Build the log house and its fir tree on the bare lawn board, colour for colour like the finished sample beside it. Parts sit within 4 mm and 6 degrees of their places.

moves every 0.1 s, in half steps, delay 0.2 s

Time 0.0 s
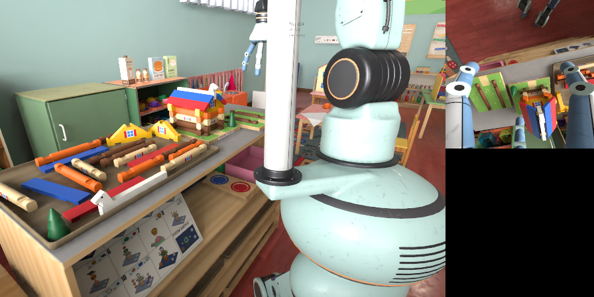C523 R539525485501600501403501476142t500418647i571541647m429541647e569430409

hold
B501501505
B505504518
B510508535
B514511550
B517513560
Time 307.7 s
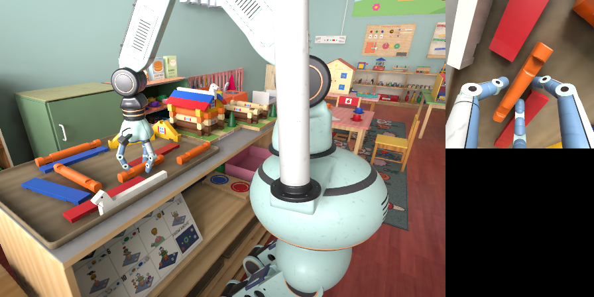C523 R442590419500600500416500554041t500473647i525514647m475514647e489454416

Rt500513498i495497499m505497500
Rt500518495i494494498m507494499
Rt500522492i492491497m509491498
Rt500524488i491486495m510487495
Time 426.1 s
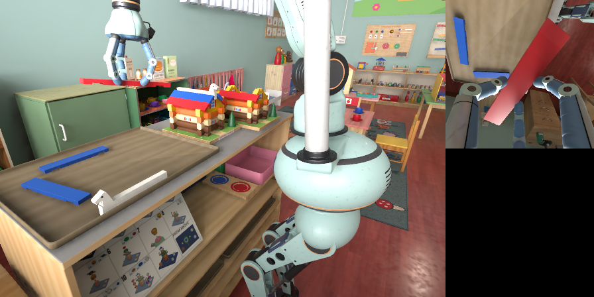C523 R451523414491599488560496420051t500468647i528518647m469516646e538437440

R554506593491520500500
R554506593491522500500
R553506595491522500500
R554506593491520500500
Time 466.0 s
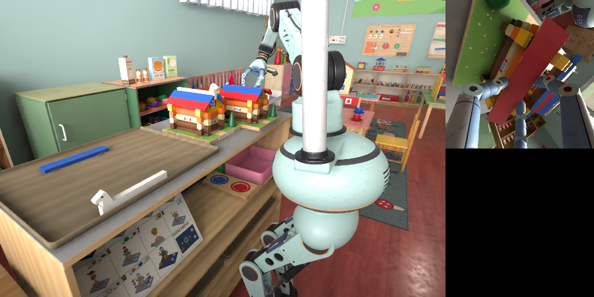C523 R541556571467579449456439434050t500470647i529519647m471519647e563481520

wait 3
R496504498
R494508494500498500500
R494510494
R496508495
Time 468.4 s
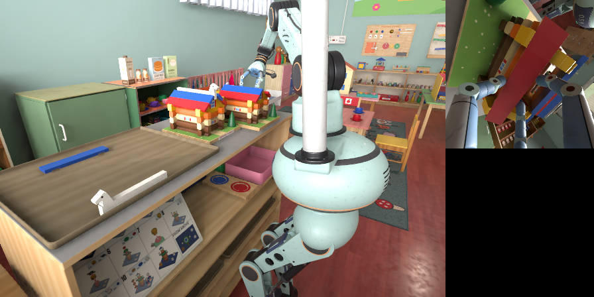C523 R539559569467579448457439434066t500460647i536522647m465522647e562480520

R499498497t500502500i498498500
R498494499
R503486506
R509476514503500499500
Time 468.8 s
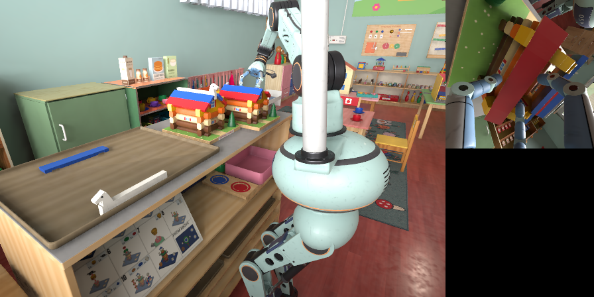C523 R539558569467579448457439434067t500458647i536521647m464521646e562479519

R513464518506500497500
R513452518511500492500
R509452514520500488500
R505456507527500483500
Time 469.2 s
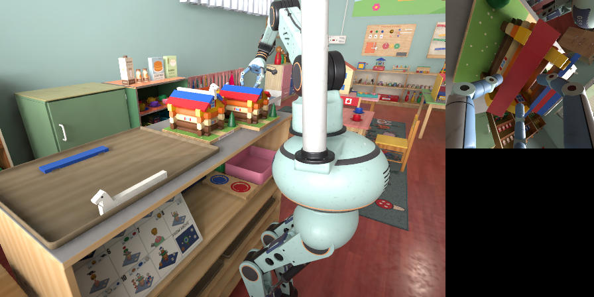C523 R541552572469581451456442432066t500459647i535520647m464521646e562477518

R502458501529500479500
R500458500529500479500
R499458502531500480500
R502458501531500480500
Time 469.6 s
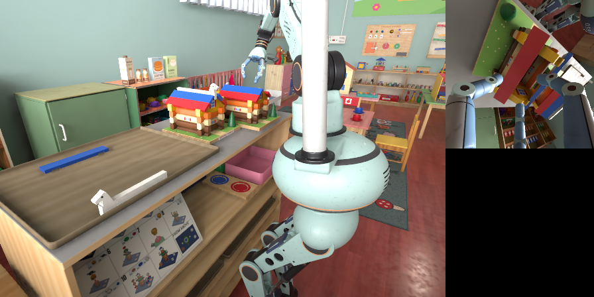C523 R542541574482594471449466421066t500459647i535520647m464521646e559463508

R502458501529500479500
R502460501528500481500
R501464503522500485500
R501468503515500490500
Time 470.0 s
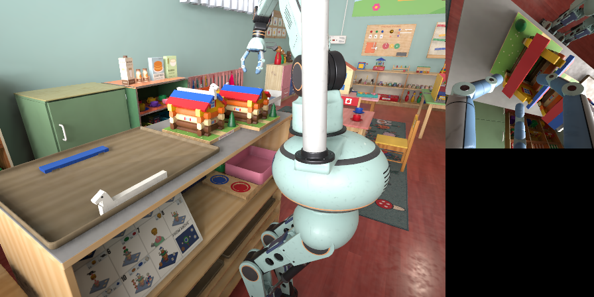C523 R543533575494599491446489416066t500459647i535520647m464521646e556451495

R502482501
R500494500
hold
hold
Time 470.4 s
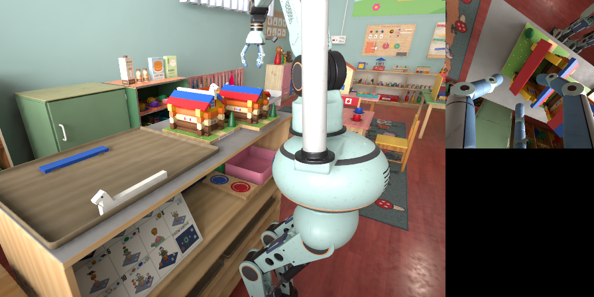C523 R544528576500600500446500416066t500459647i535520647m464521646e555449491

hold
B500503500
B500509500
B500516500
B499522500
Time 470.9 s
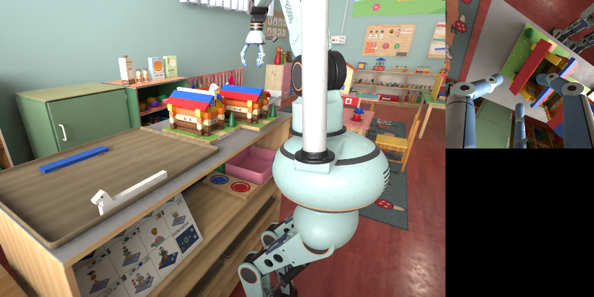C523 R543528575500600500446500416066t500459647i535520647m464521646e555449490

B499526500
B499530499
B500533499
B500534500
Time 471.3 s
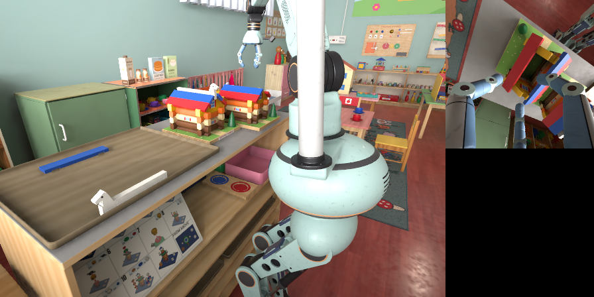C523 R538528567500600500446500416066t500459647i535520647m464521646e549449480

B499534500
B499533500
B499530500
B499527500
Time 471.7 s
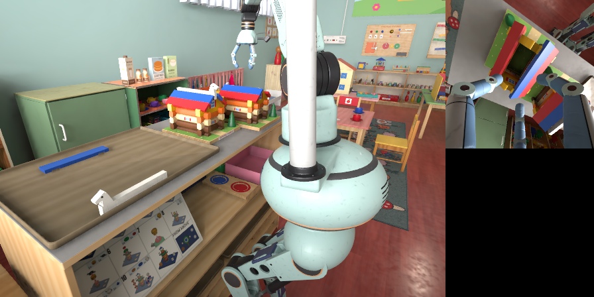C523 R530528554500600500446500416066t500459647i535520647m464521646e541449468

B500523500
B500517500
B500511499
hold
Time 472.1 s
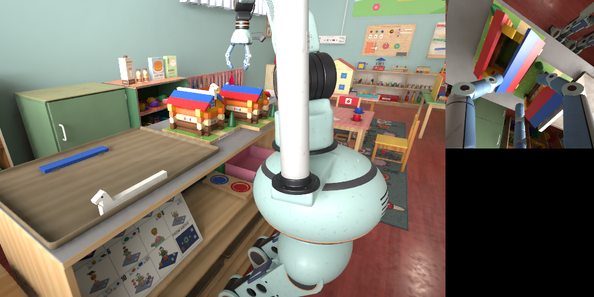C523 R523528543500600500446500416066t500459647i535520647m464521646e535449459

hold
hold
hold
hold
